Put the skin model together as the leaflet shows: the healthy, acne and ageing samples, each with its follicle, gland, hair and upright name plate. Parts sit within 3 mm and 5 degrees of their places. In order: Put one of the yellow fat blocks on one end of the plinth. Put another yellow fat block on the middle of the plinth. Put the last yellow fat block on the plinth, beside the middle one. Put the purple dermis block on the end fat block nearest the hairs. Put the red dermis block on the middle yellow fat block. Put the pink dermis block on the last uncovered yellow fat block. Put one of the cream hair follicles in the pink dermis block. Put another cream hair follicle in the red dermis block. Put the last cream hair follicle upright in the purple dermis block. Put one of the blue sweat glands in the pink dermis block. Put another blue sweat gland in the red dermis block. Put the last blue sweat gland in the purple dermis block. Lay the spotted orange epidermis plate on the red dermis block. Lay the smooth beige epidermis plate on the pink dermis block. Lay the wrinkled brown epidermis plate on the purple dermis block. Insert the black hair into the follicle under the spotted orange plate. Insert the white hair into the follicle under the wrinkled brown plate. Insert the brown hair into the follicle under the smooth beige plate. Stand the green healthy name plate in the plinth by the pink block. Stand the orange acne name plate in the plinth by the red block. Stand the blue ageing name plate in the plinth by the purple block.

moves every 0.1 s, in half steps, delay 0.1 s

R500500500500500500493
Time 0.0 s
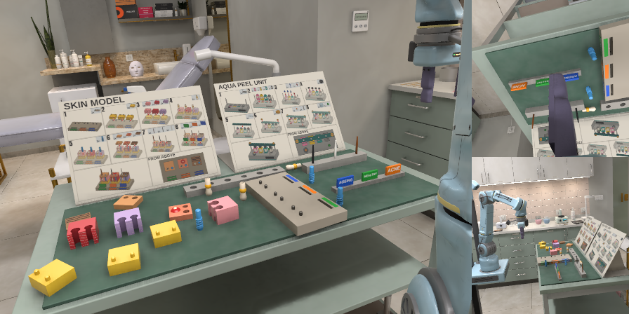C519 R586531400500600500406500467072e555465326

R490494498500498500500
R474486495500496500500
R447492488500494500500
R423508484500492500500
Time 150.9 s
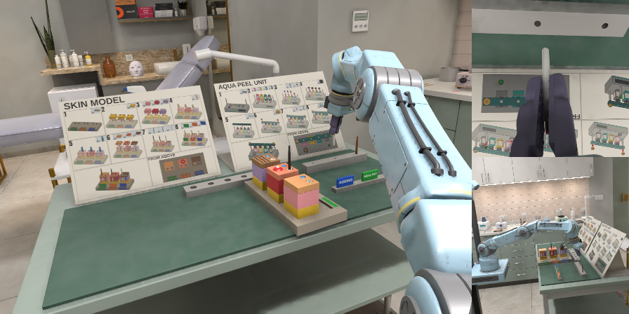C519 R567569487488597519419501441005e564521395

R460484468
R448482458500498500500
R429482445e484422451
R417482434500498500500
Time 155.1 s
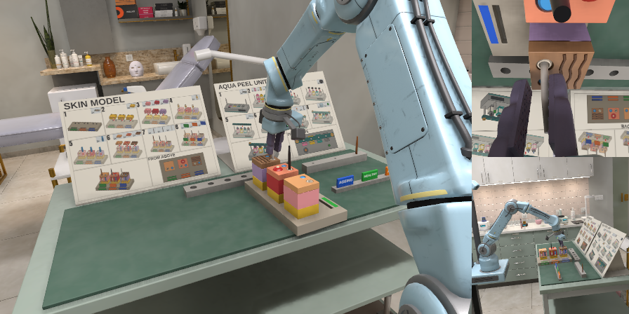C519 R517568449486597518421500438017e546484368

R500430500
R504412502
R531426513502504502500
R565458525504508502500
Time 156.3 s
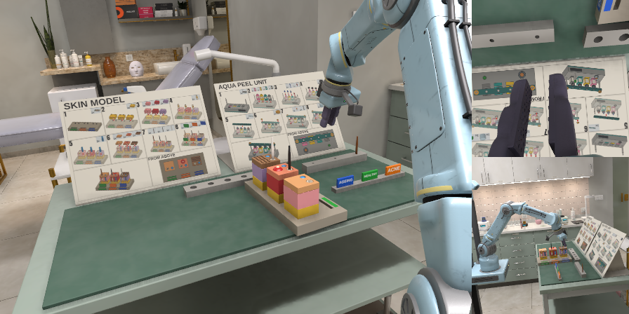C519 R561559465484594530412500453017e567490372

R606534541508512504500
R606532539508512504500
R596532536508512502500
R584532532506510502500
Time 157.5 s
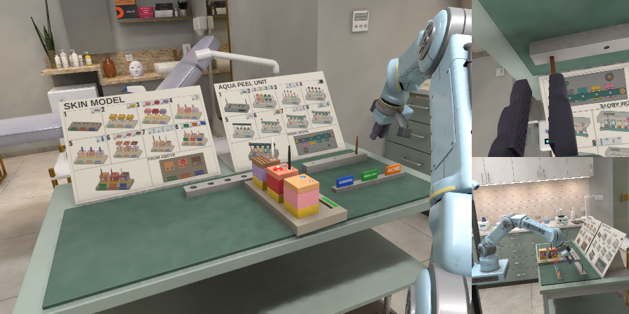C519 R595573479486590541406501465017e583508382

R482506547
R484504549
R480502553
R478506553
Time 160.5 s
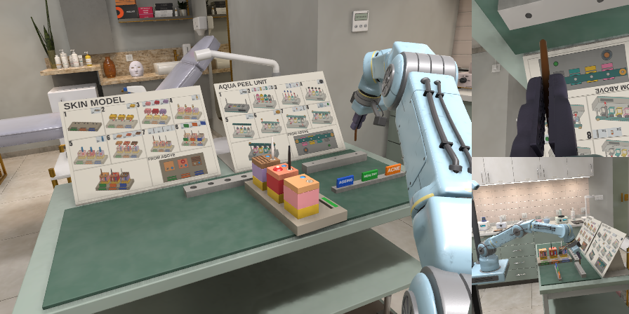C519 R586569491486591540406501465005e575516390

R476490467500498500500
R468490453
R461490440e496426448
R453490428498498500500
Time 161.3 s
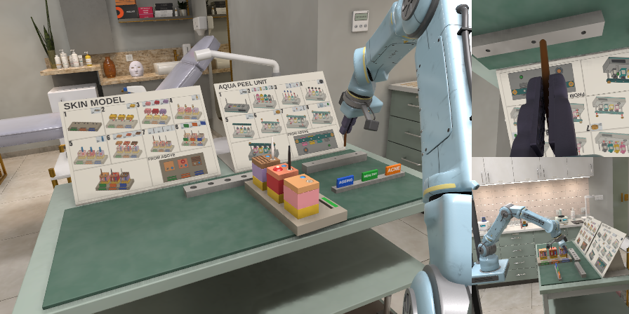C519 R567564464485590540407501464005e569485366

R437488405498498500500
R435488403
R437490405498498500500
R437490405
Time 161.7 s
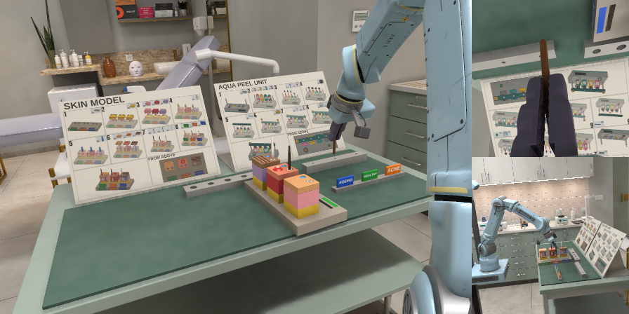C519 R553561443485590540407501463005e561474349

R435488405500498500500
R438488407500498500500
R444494415498498500500
R452500426498498500500
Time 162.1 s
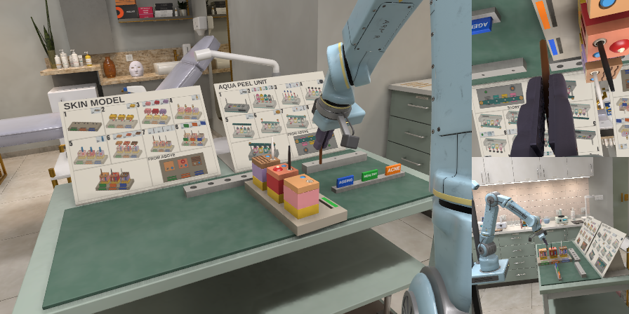C519 R540559423485590540408501462005e553466333

R466510450
R479516471
R491510488
R498502496
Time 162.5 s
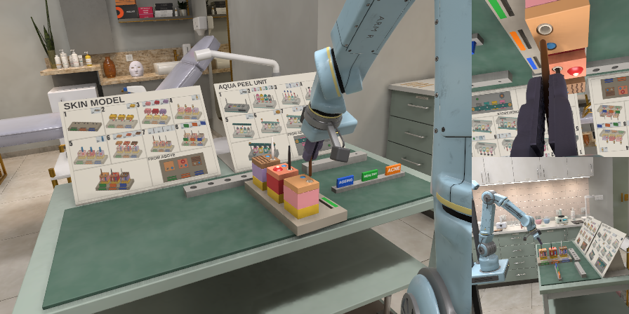C519 R533561413484591539408501461005e551465329

hold
hold
hold
R502504502
R502506500
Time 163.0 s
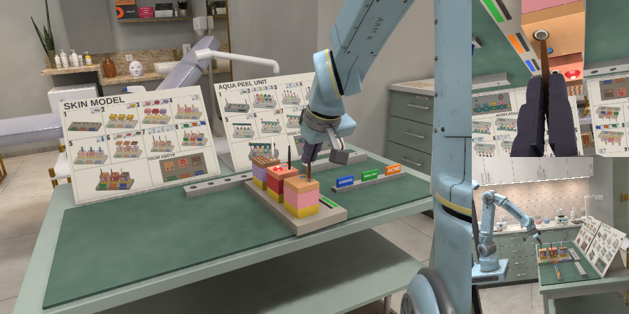C519 R533561413484591539408501461005e551465329

R502508500
R500510500
R500510500
R500510500
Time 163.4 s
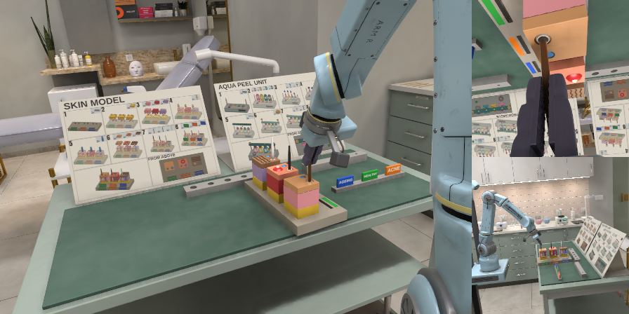C519 R533563413484591539408501461005e551465330

R500510500
R500510500
R500508500
R500508500500500500509
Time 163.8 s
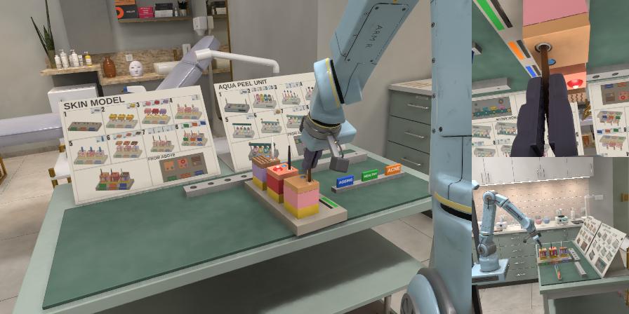C519 R533565413484591539408501461005e552466331

R500510500
R500510500
R500510500
R500508500
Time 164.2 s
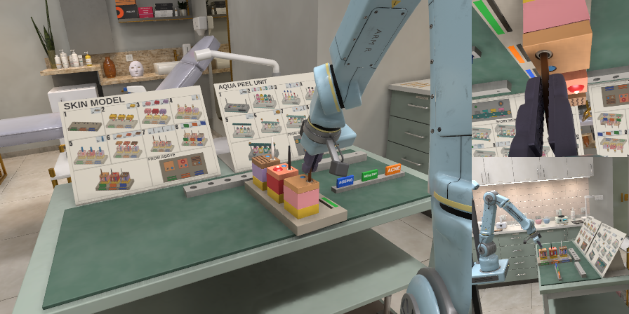C519 R533567413484591539408501461006e552466333

R500506500
hold
hold
R500500500500498500511
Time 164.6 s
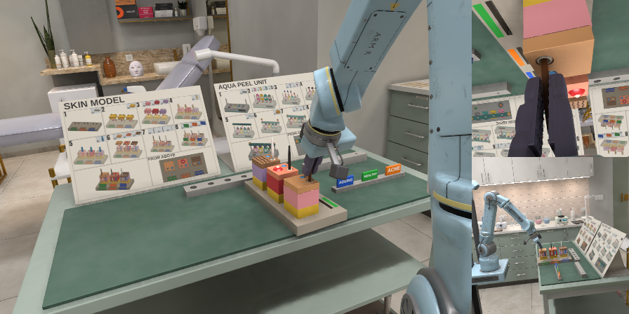C519 R533568413484591539408501461006e552466334

hold
hold
hold
hold
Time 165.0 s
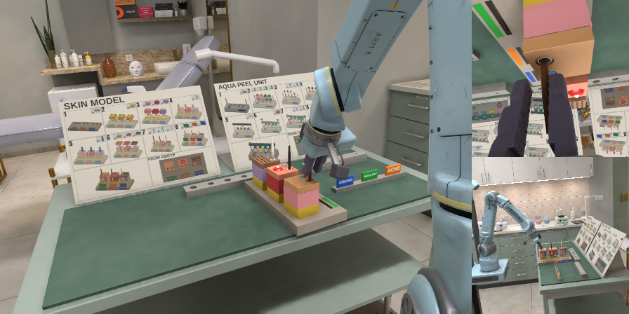C519 R533568413484591539408501460017e552466334

R498498498
R496496498
R496482498
R498464500
R500438500
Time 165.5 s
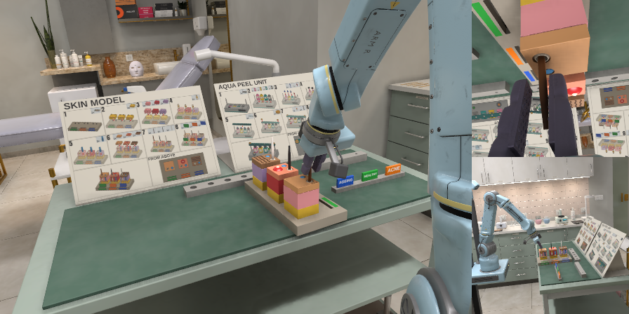C519 R532565413484591539408501460017e551466330

R500418502
R517430515496502498500
R540462534492502496500
R561506555488502497500
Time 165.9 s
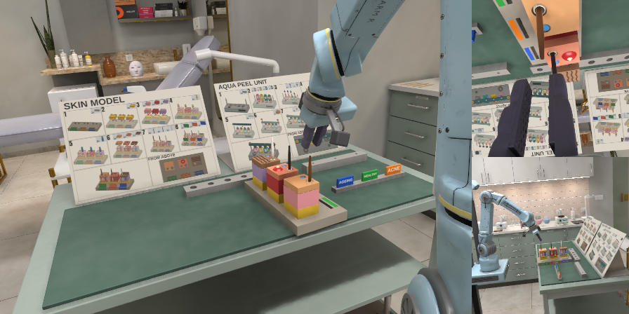C519 R535551415485591538408501461017e551464326

R569538563488502497540
R571556565488502495540
R571560565488502495540
R571558563488502495535
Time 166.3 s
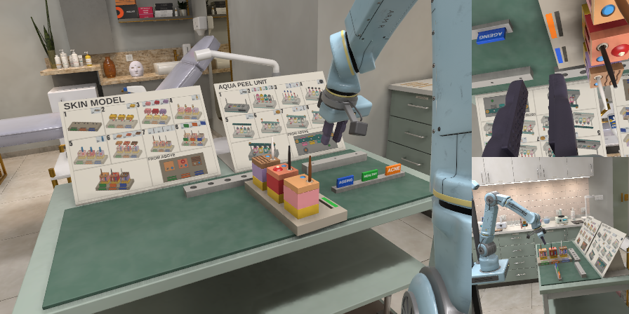C519 R550559428489595529407500462032e558471345

R573558563488502495500
R571558565488502495500
R571560565488502495500
R567558559488502495500
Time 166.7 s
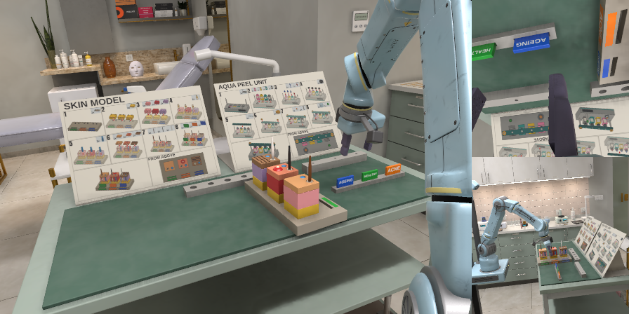C519 R566572442493598519407500463061e565483363

R558554551490504494500
R540546536494502496500
R525538523496500498500
R512522509
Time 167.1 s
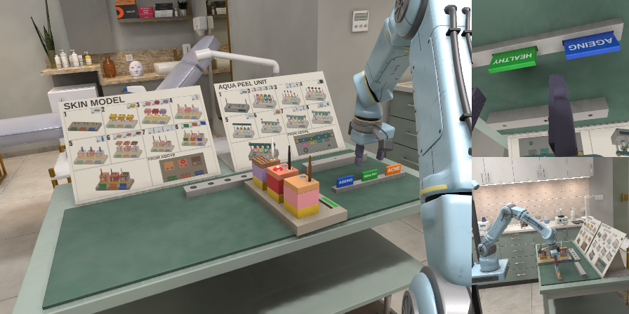C519 R577583452496599512406500465061e570494375

R504510504
hold
hold
R498516500500502498500
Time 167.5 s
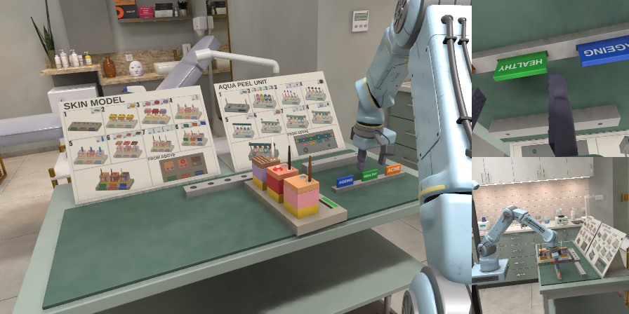C519 R578585452496599512407500465061e570494376

R498534498
R502536500
R506526502
R504514502
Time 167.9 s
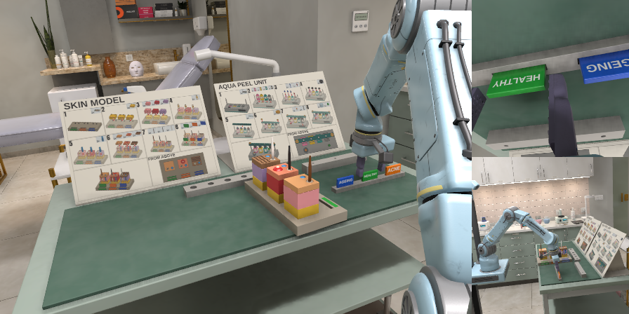C519 R578591452497599512406501465061e570497378

hold
hold
R500500500500500500480
hold
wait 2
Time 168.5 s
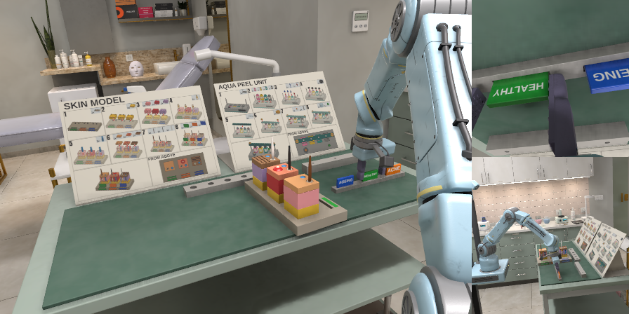C519 R578593453497599512406501465061e570497378

hold
hold
hold
hold
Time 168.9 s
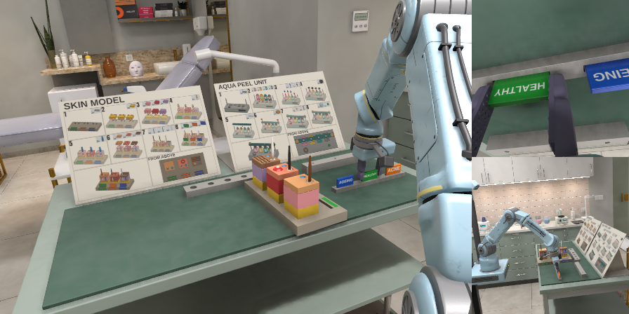C519 R578593453497599512406501465049e570497378

hold
hold
R500478500
R496458496
R477454473
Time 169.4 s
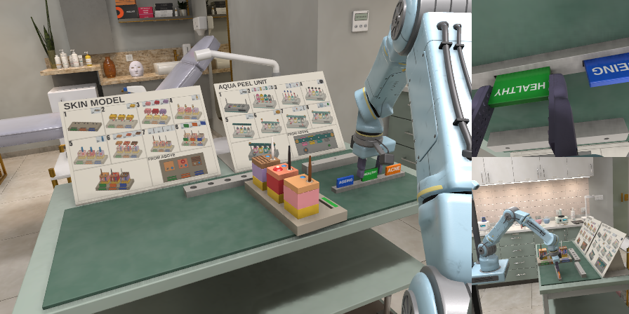C519 R578588452497599512406501465049e570495377

R460466450500496500500
R453480442500474500500
R453490444500448500500
R455496446500430500500
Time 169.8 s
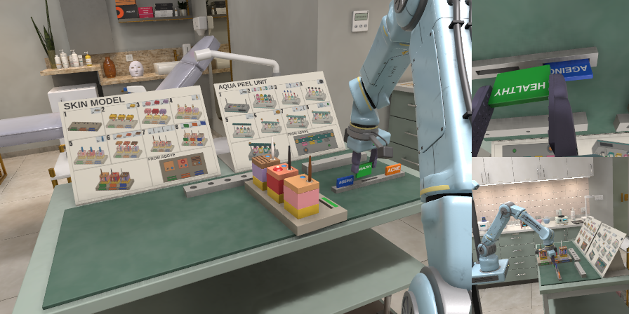C519 R569583441495599512415501448049e567486368

R455496446500422500500e524482467
R458498448500418502500e527486471
R459498446498416502500e521488475
R457498446498418500500
